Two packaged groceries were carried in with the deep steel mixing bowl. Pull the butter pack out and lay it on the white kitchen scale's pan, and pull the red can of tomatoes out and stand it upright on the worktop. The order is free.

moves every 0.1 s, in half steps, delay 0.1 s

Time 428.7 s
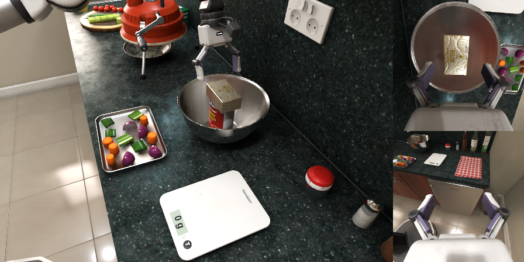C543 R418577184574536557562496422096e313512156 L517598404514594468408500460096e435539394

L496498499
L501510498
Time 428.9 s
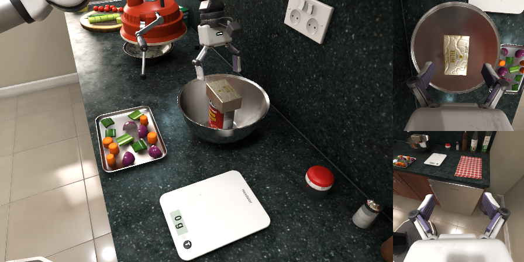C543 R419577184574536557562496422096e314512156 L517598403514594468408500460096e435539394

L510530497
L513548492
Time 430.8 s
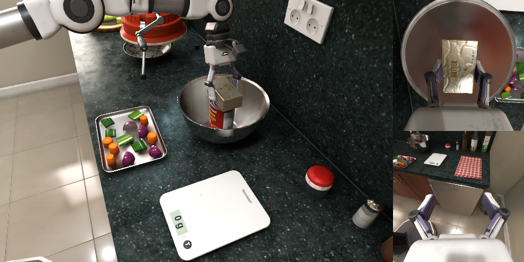C543 R419577184574537557562496422096e314512156 L520609401514594468408500461061e439548390

L491448499
L492468497
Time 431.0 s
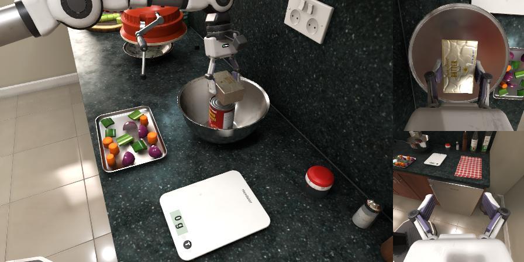C543 R419577184574537557562496422096e313512156 L520603401514594468408500461061e439546390

L494488498
hold
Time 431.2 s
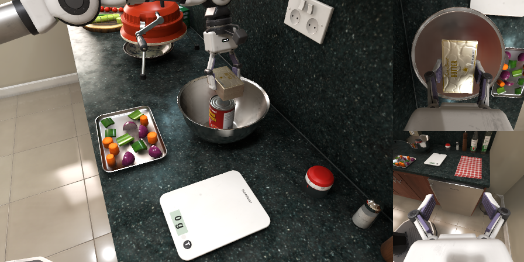C543 R418577184574536557562496422096e313512156 L520601400514594468408500460061e439545390

hold
hold
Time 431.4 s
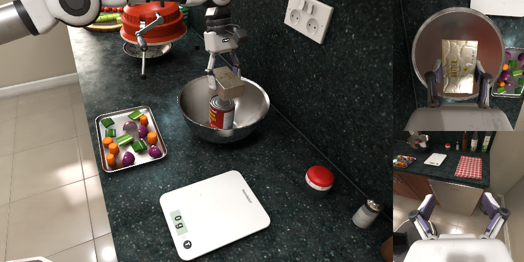C543 R419577184574537557562496422096e313512156 L520601401514594468408500461061e439545390

hold
L491494464498496499500
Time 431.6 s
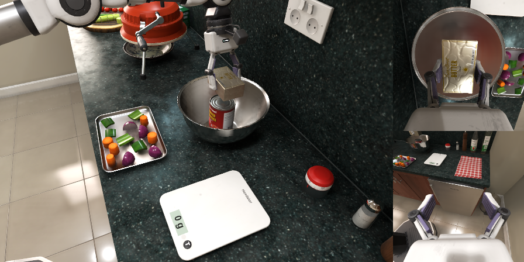C543 R419577184574537557562496422096e313512156 L520601401514594468408500461061e439545390

L490492429500492500500
L486488399500486500500
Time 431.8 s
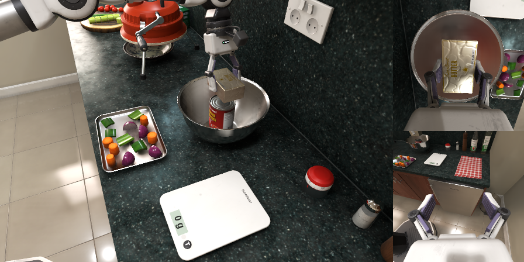C543 R419577184574537557562496422096e313512156 L520602397514593467409500459061e438543390

L485488391501480498500
L485492384500474500500
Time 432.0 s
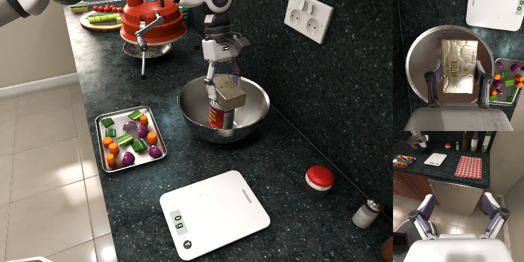C543 R419577184574537557562496422096e313512156 L519601387516594469411500454061e435534390

L487498385500472500500
L488504386498470499500
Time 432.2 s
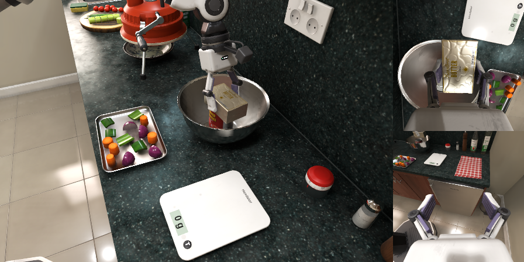C543 R419577184574536557562496422096e314512156 L518601375519594471416500446061e433526388

L489510389498470499500
L489518389498470499500
